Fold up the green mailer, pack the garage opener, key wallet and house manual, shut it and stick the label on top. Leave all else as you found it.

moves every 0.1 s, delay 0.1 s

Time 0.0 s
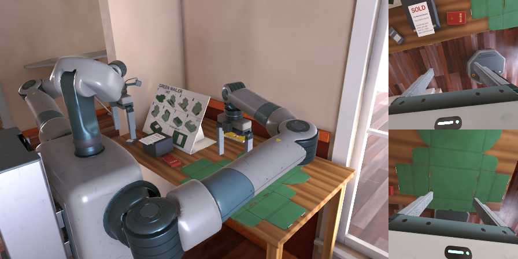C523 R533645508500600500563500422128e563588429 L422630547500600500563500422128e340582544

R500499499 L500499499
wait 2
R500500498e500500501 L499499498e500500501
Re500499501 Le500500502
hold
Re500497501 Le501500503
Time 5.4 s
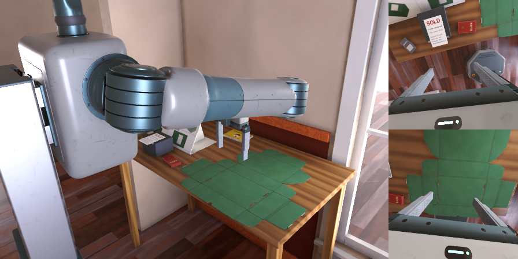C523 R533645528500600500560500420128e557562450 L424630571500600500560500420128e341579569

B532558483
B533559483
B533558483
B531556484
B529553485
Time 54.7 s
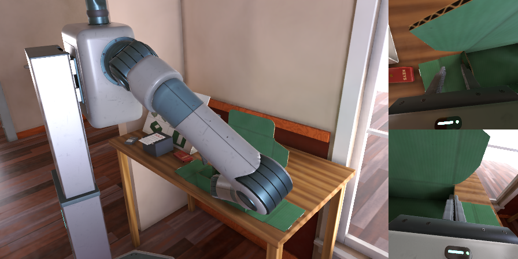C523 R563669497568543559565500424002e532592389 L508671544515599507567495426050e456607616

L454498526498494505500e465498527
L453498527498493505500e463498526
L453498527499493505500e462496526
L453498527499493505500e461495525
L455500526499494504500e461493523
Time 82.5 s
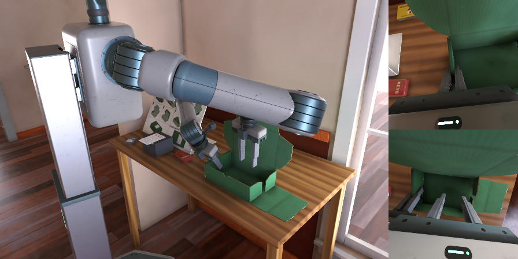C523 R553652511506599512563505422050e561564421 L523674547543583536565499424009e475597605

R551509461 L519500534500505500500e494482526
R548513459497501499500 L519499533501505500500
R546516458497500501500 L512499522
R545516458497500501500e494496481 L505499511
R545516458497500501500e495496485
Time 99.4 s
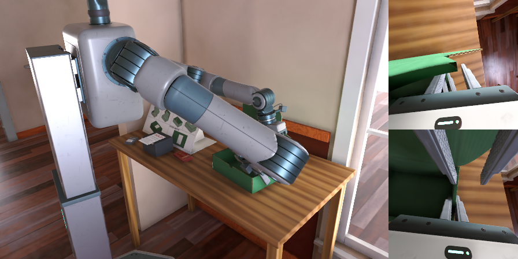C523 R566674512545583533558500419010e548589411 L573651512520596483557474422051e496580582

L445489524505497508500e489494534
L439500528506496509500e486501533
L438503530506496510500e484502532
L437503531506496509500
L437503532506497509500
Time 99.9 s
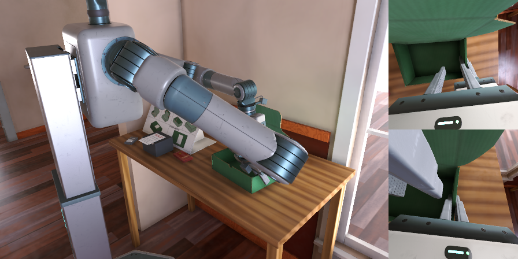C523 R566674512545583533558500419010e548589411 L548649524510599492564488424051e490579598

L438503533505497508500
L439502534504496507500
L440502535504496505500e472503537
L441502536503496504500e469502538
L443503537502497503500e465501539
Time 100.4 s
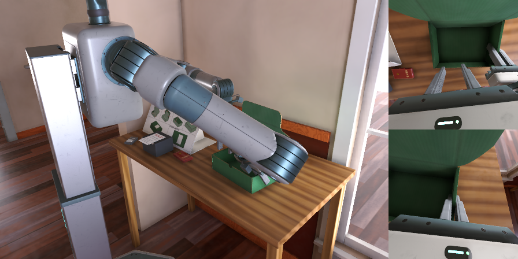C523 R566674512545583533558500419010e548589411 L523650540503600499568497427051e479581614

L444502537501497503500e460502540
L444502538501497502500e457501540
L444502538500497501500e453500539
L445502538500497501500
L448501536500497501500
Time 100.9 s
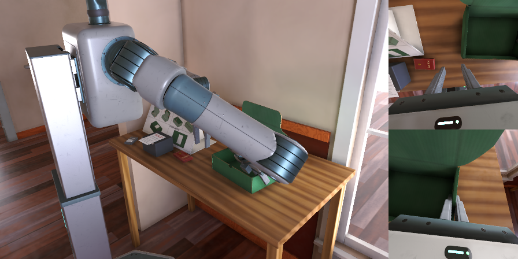C523 R566674512545583533558500419010e548589411 L499651557501600499572499430051e459582633

L464500524
L482500512
hold
hold
hold
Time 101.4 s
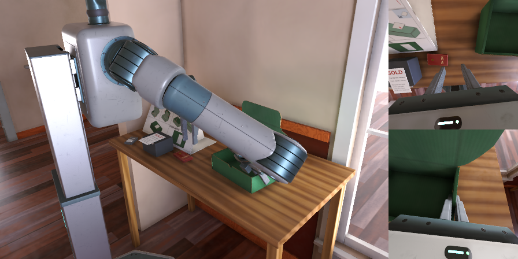C523 R566674512545583533558500419009e548589411 L490652563500600500573499432051e450581639

hold
hold
B501496500
B503483500
B505468500
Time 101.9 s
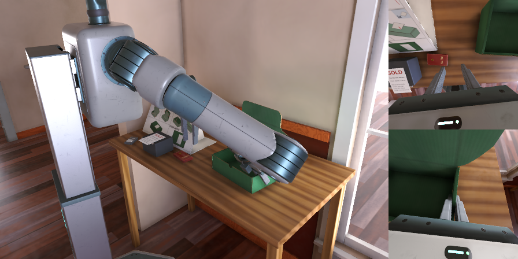C523 R567673511546583532558499419010e549589409 L491652562501600499573499432051e452581636

B507458501
B507458500
B505467500
B502484500
hold
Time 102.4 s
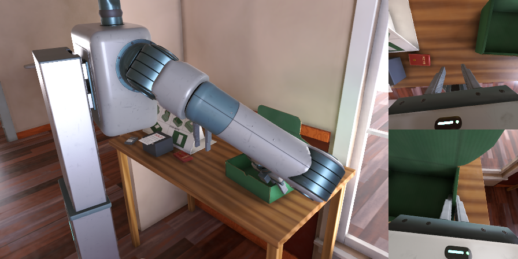C523 R580674494545583533558501419010e561589395 L505651545500600500573501432051e463581622

R494498505
hold
hold
hold
hold
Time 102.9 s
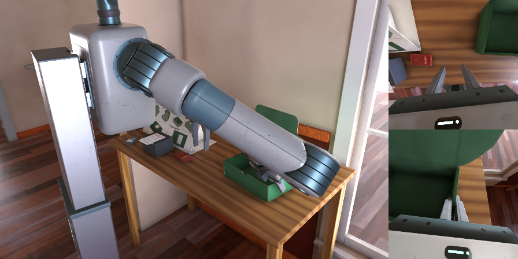C523 R578674497545583533558500419009e560589396 L503652548500600500573500432051e463581623

hold
hold
hold
hold
hold
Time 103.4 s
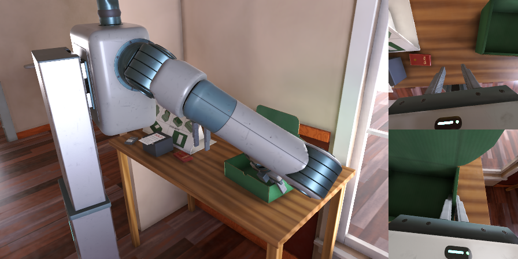C523 R578674496545583532558500419010e560589395 L503652548500600500573500432051e463581623

R499499500500500500540 L482499515500498500525
R499496500 L465500531500496500500
R499480500 L451500542500495500500
R498462500 L448500544500494500500
R499449500 L449500544500494500500e429481526
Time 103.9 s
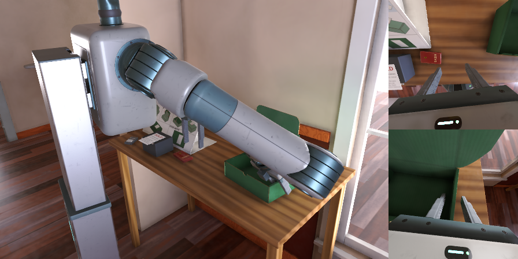C523 R578668496545583532558500419050e561587394 L490652561500600500577499436076e444579632

R500447499500499500500 L450500544500494500500e427477521
R506451492498496501500 L450501543500494500500e425474517
R512458485495491501500 L449501543501494501500
R515470480492486502500 L448501542501494501500
R515482480491483502500 L448500542501494500500
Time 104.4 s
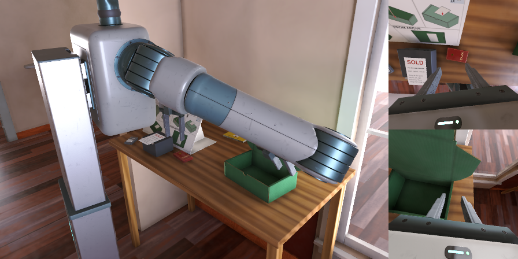C523 R581648492541585532566497425050e565573388 L468652581500600500582500443076e410568641

R515490481490482503500e504468487 L448501542500494500500
R515492482490481503500 L447502541500495500500
R514492483490481503500 L448502541500494500500
R513492485490481503500 L447503539500494500500
R513491488490481503500 L446503539500494500500
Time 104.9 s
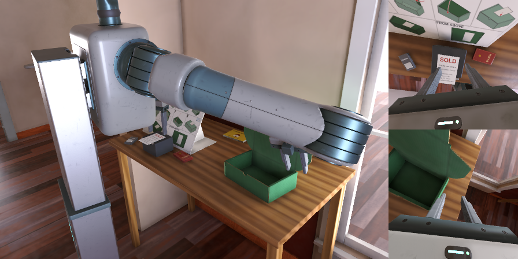C523 R588644484528592529585491448050e566560383 L445653600501600500587499451076e376551637

R512491490489481502500 L445504538501494501500
R512491493489481502500 L446505538501494501500
R512491496489481502500 L446507537500494500500
R512491499489481502500 L446509537500494500500
R511491501489481501500 L447512536500494500500e472479480
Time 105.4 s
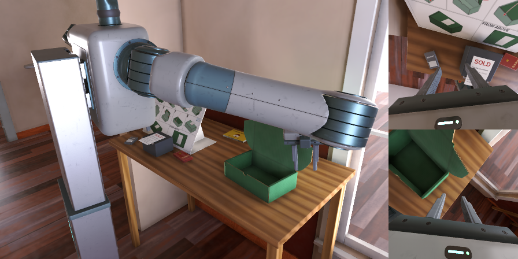C523 R593640482517597520596488476050e569554387 L422657618500600499591500459076e356536627

R510491503489481501500 L453520531501494500500e485489488
R510490504489481501500 L462527525501495500500e495499496
R510490506489481501500 L476522515
R510490507489481501500 L489511507
R511490508489481500500e511488532
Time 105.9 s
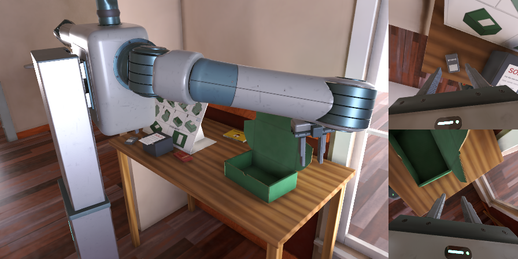C523 R598636484510599507599489508050e574550398 L407665629500600500594500465076e352533624

R510490507489481500500
R511489507489481500500
R510489507489481501500
R511489507489481501500
R511489507489482501500
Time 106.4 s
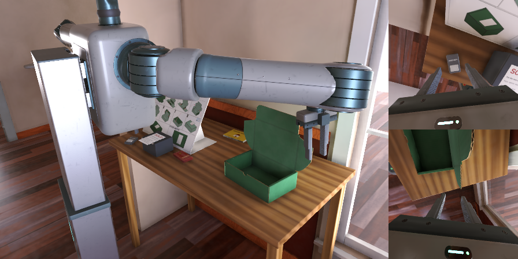C523 R603632488508599493592495538050e578546411 L407665629500600500594500465076e352533624

R512489507489482500500
R511490506489482500500
R507492504492487500500
hold
hold
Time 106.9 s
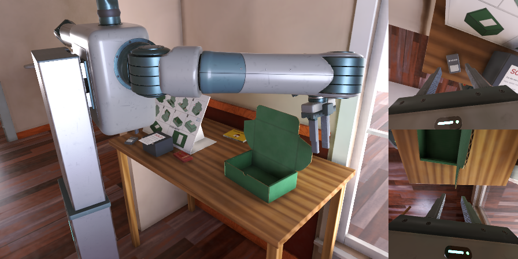C523 R607628491510598481581503558050e580543422 L407666629500600500594500465076e352533624

hold
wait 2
R500500499 L500499498
R500500498 L501499498
hold
hold
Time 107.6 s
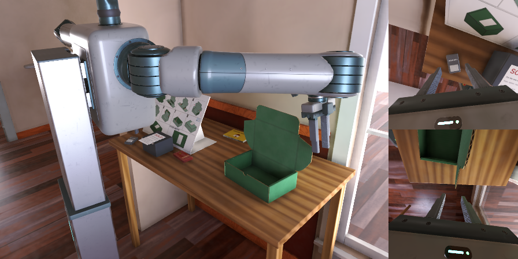C523 R608628490510598481581503558050e580543422 L407665629500600500594500465076e352533624

L500499498
hold
hold
L499510499
L499521500
L499528500
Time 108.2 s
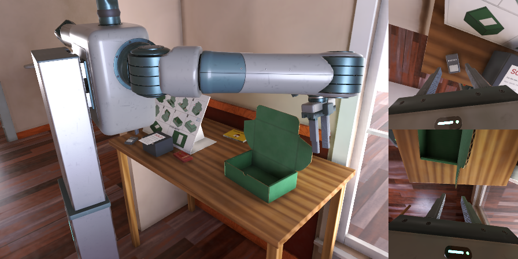C523 R608628490510598481581503558050e580543422 L407669628500600500594500465076e353535626

L500528500
L500523500
L500518499
L500510498
hold
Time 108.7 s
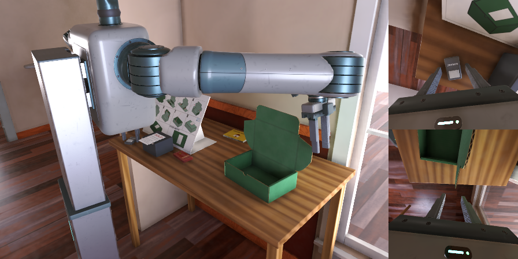C523 R608628490510598481581503558050e580543422 L407679629500600500594500465076e359541629

hold
hold
L500499499500500500465
hold
hold
hold
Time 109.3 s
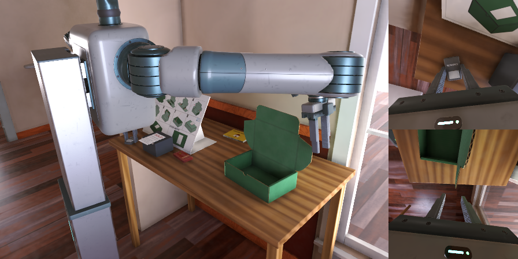C523 R608628490510598481581503558050e580543422 L407679629500600500594500465045e359541630

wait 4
L500487499
L500466499
L506449495
L517445486500502500500
L529453478500504500500
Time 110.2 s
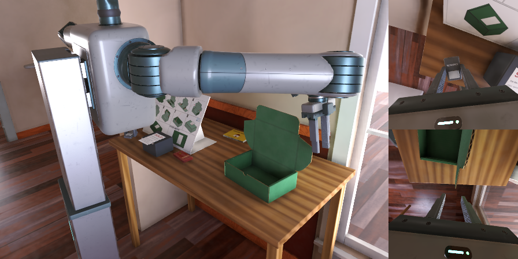C523 R607628490510598481581503558050e580543422 L409665627500600500594500465045e353534625

L540463472500506500500
L547473468500506500500
L550480465499506500500
L551485463499506500500
L551489462500506500500
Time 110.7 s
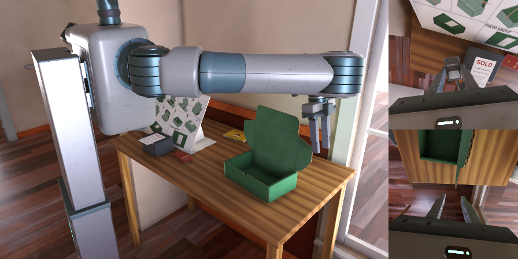C523 R608629490510598481581503558050e580543422 L429653613500600500590500456045e360539630

R500499498 L551493461500506499500
L551496461500505499500e555537523
L552497462500505500500e562536523
L552497462500506500500
L551497461500506500500
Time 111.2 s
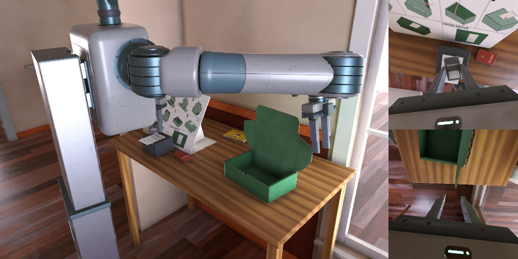C523 R608629490510598481581503558050e580543422 L452651596500600500586500449045e385555639

L550497459500506499500
L549498458500505499500
L548499457500505500500e578530500
L548499457500505500500e579527495
L548499457500506500500e579524489
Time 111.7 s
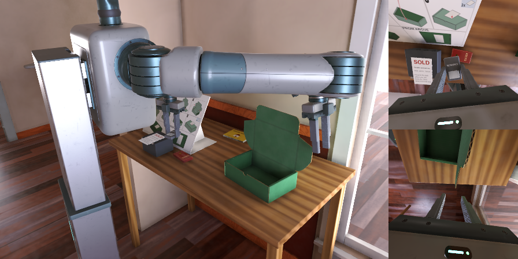C523 R608628490510598481581503558050e580543422 L474651577500600500581500442045e418570640

L547499457500506499500e575522484
L547499457500506499500e573519480
L547499458500505499500
L548500458499505500500
L549500460499505500500
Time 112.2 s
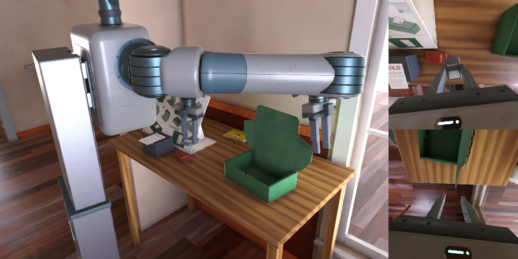C523 R608629490510598481581503558050e580543422 L495651558500600500576500435045e451579630

L550500461500506499500
L551500463500506499500e557504467
L552501464500505499500e555502464
L553501465500505499500e551500464
L553502467500505499500
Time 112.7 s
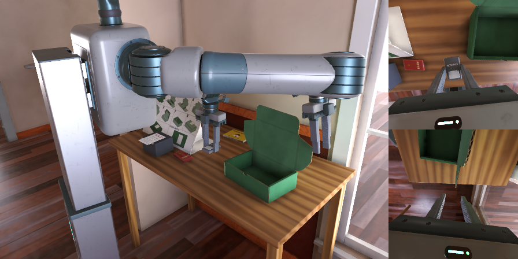C523 R608629490510598482581503558050e580543422 L518652540499600500570501429045e476581614

L554501468500505499500
L554501468500505499500
L554501469500505499500
L554502469499505499500
L554502469499505499500e536494455
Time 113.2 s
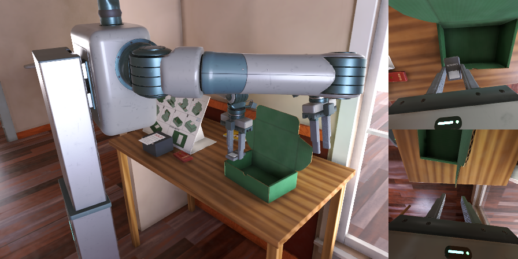C523 R608629490510598482581503558050e580543422 L542653525499600500564501423045e494581595

L554501469500505498500e535492453
L555501469500505498500e533492450
L555501469500504498500e531493446
L544501475500504499500
L525500486
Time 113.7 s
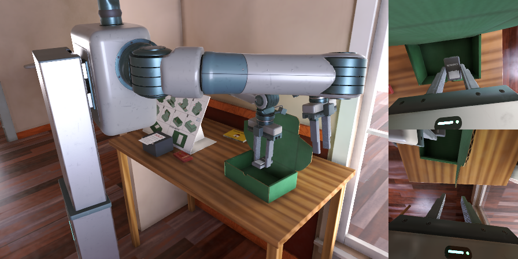C523 R608629490510598482581503558050e580543422 L566654511499600500559501419045e508578572

L509499496500501498500
hold
hold
hold
hold
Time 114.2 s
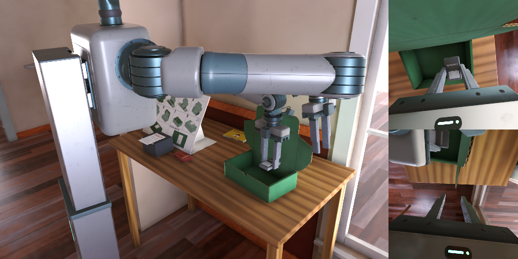C523 R608629490510598482581503558050e580543422 L568654510501600500558500419045e508577570

hold
L498499500
L497499501
hold
hold
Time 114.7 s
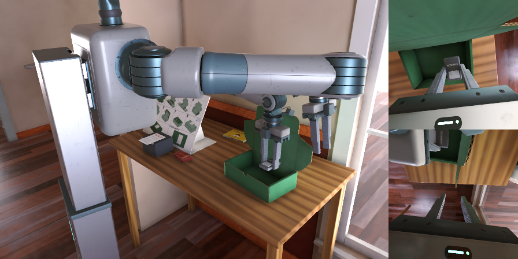C523 R608629490510598482581503558050e580543422 L568654510501600500558500419045e508577571

hold
L499499500
L499501500
L499513500
L498526500
L498537500
L499540501500500500500
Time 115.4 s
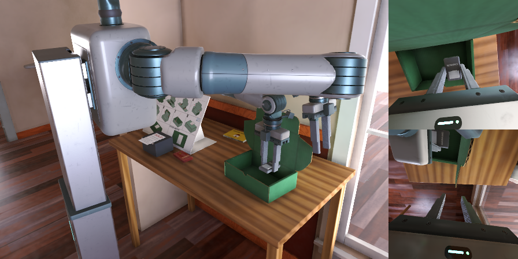C523 R608629490510598482581503558050e580543422 L568660509500600500558500419045e507582568

L499540501
L499536501e496516487
L499528500e498512488
L498520500e498508491
L498511500
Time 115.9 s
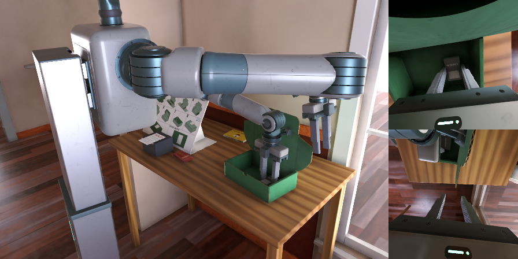C523 R608629490510598482581503558050e580543422 L568677509500600500558500419045e505589564

hold
hold
hold
L499500501500500500521
hold
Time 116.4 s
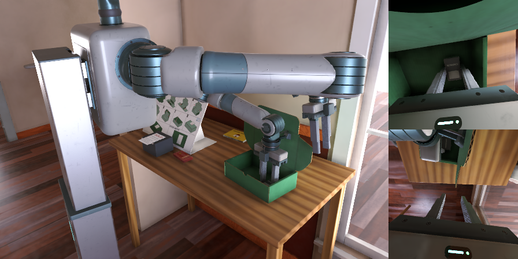C523 R608629490510598482581503558050e580543422 L568678509500600500558500419045e505589563

hold
hold
L498487500
L498466500
L499447500
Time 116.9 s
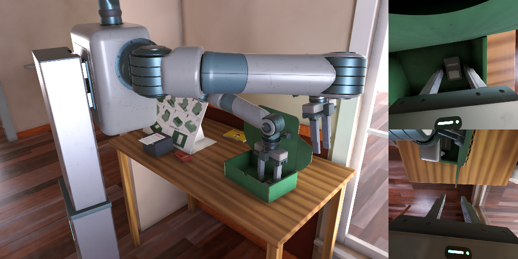C523 R608629490510598482581503558050e580543422 L568675510500600500558500419066e505588565

L499438500e510470515
L492442504e507471519
L482452513
L469467522
L458483530
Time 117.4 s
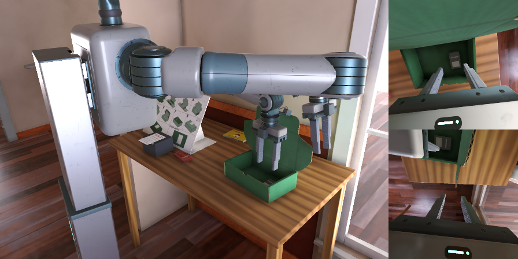C523 R608629490510598482581503558050e580543422 L563652513501600500558500419066e506577577

L450495534
L448500536
L447501537e466503547
L447501537e464501545
L447501537e462501543
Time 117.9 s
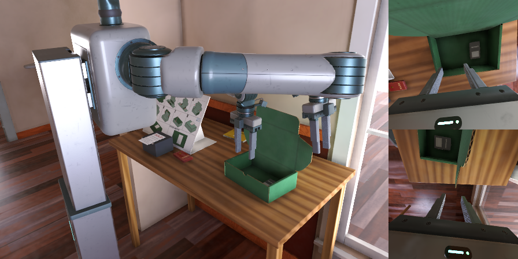C523 R608629490510598482581503558050e580543422 L542650530501600500558499419066e492578599

L447502536500499501500e460501541
L447502537
L448501537
L448501537
L448501536
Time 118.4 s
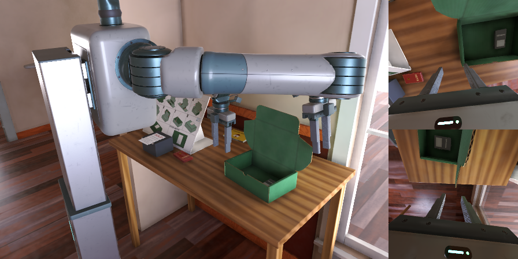C523 R608629490510598482581503558050e580543422 L520651547501600500559499419066e473578618

L447501536
L448500536e446491531
L448500536e444488529
L449500536
L448501536
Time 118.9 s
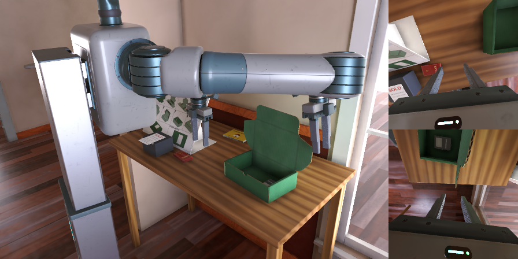C523 R608629490510598482581503558050e580543422 L497652564501600500559500419066e448575632

L449502536
L454510531
L465524524
L477528515
L489519507
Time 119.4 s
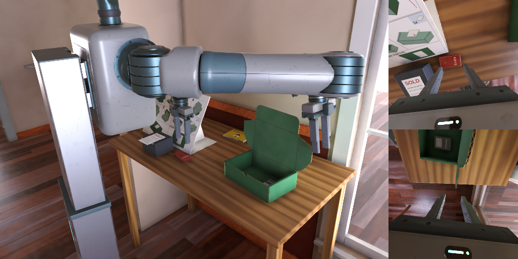C523 R608628490510598482581502558050e580543422 L480658577500600500559500419066e424573638

L496507502
hold
hold
hold
L500510500500501500540e504502499
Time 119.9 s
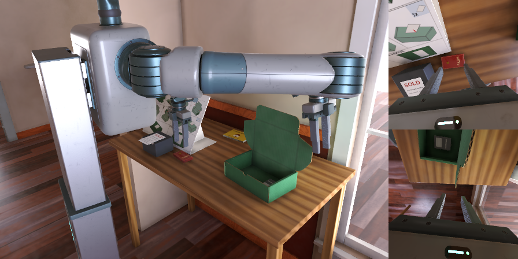C523 R608629490510598482581503558050e580543422 L479660578500600500559500419066e422574638

L501520501500502500540
L501528502500502500537
L501529501500502500500
L500528501
L500526500
